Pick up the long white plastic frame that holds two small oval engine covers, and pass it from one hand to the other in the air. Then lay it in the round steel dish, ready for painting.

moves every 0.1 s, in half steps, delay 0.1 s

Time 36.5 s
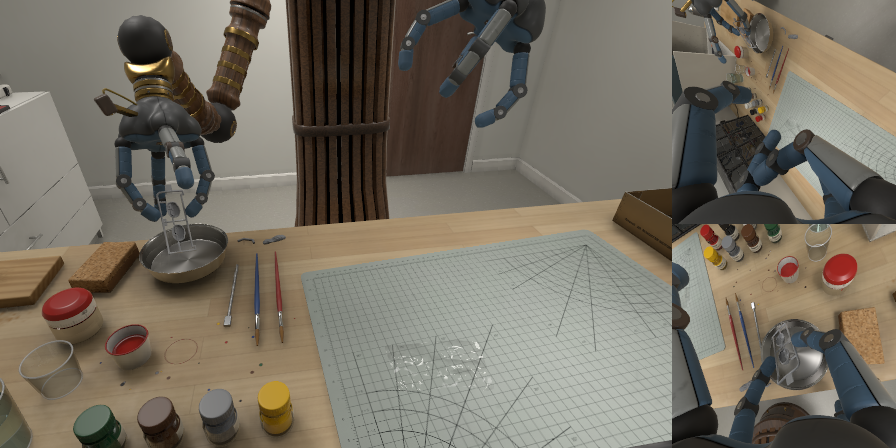C532 R431579386516582445443553563195t500359658i528500681m500640661r471500681e416581510 L542534399441574468504542591000t500465622i572500679m500480679r428500679e503473488

R503498503486434543500
R503498503487430547500e466486502
R500498502486426549500 Lt500500498
R499496502484422551500
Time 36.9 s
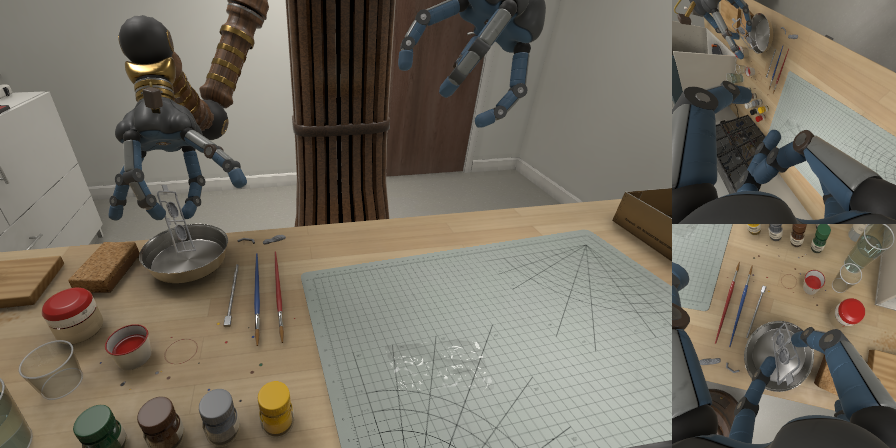C532 R431578386516582445407530519195t500359658i528500681m500640661r471500681e411579511 L542534399441574468504542591000t500465624i572500679m500480679r428500679e503473488

R503498503485420553500e457480501
R503496503485420555500 Lt500500501
R501496504485418553500 Lt500500502
R500496502484420551500e451470500
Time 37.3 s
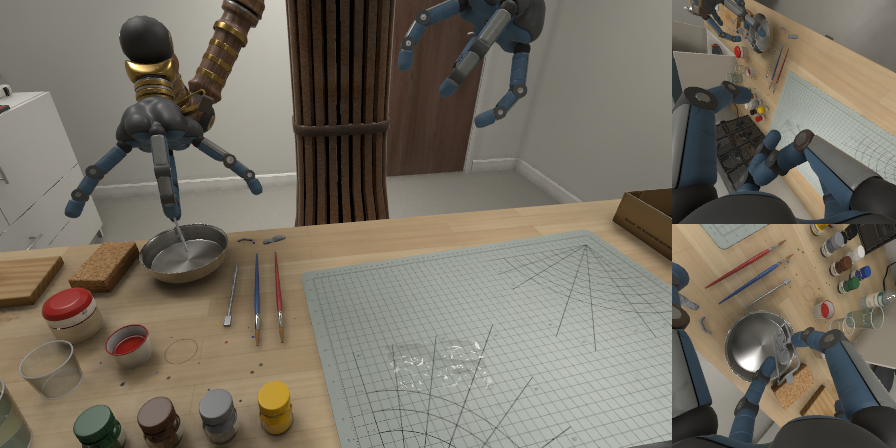C532 R431578386515582445410489459195t500359658i528500681m500640661r471500681e402575512 L542534399441574468504542591000t500465622i572500679m500480679r428500679e503473488

R500498502486422551500 Lt500500502
R500498502486426549500 Lt500500498
R502498501486430545500e454466499
R503496503488436542500
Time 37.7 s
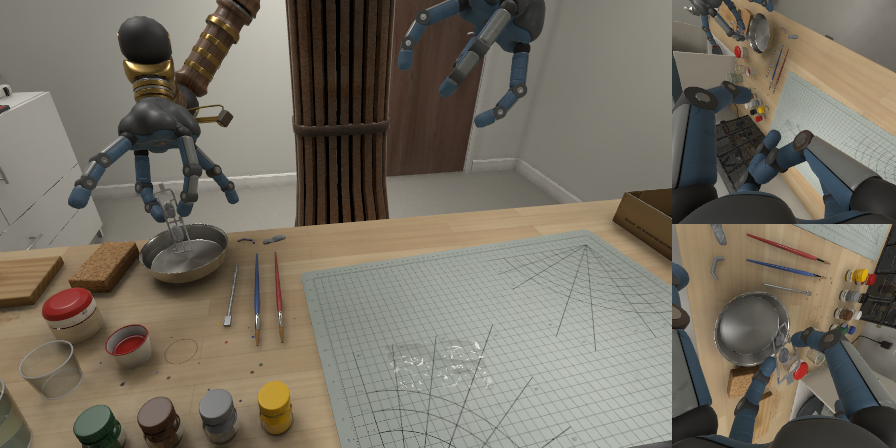C532 R431579386516582445457455422195t500359658i528500681m500640661r471500681e392569513 L542534399441574468504542591000t500465623i572500679m500480679r428500679e503473488

R501496504489444538500 Lt500501500
R503496503490450533500e466466496 Lt500500502
R502496501493456529500
R500496502494464524500
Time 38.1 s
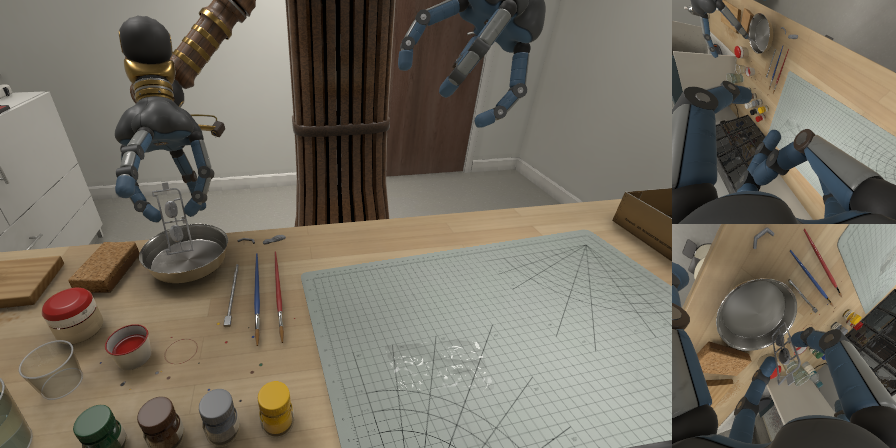C532 R431578386516582445506443418195t500359658i528500681m500640661r471500681e383562513 L542534399441574468504542591000t500465623i572500679m500480679r428500679e503473488

R500498502495478514500 Lt500500499
R503498503
hold
hold
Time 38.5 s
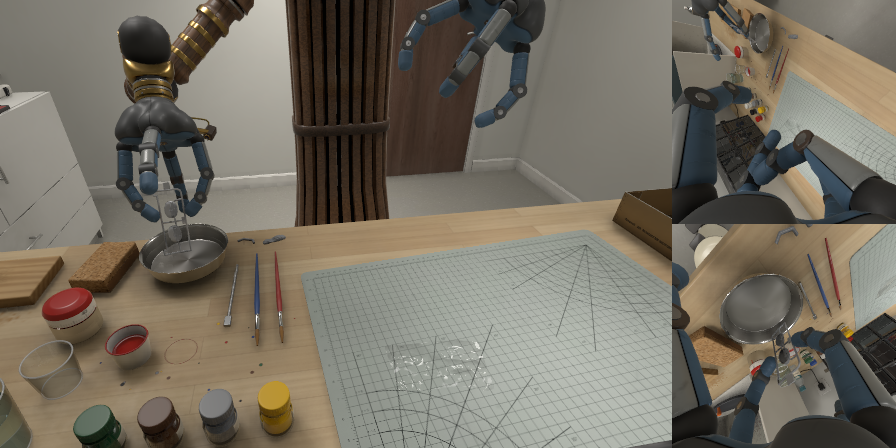C532 R431579386517582445522443421195t500359658i528500681m500640661r471500681e379559514 L542534399441574468504542591000t500465622i572500679m500480679r428500679e503473488

R510502499500500500500 Lt500500502
R517508496500498502500
R516516490
R509524487 Lt500500498
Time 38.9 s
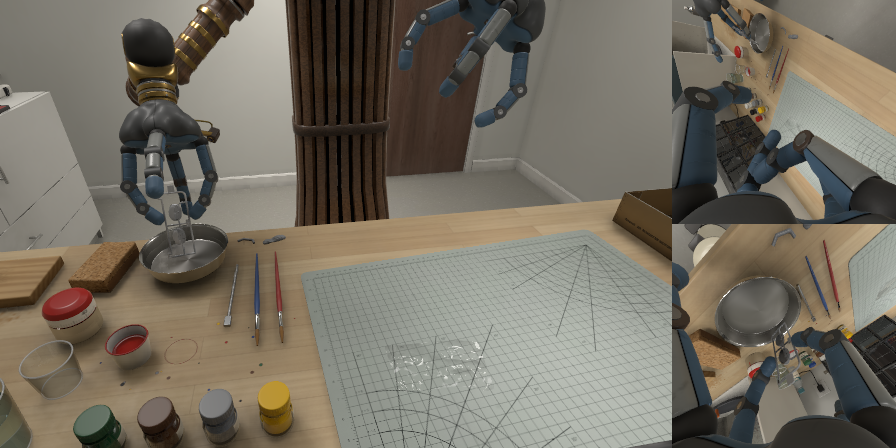C532 R433580385516582445523443421195t500359658i528500681m500640661r471500681e380559513 L542534399441574468504542591000t500465624i572500679m500480679r428500679e503473488

R506526492
R504520499
R501514504
R500510506 Lt500500502
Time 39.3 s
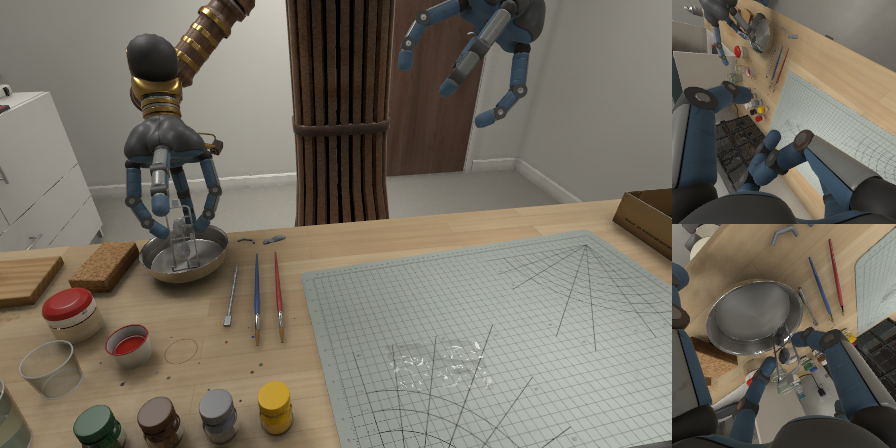C532 R434586383516582445523443421195t500359658i528500681m500640661r471500681e382561513 L542534399441574468504542591000t500465622i572500679m500480679r428500679e503473488

R500508508
R499506513e496502507
R498504515 Lt500501498
R498502515
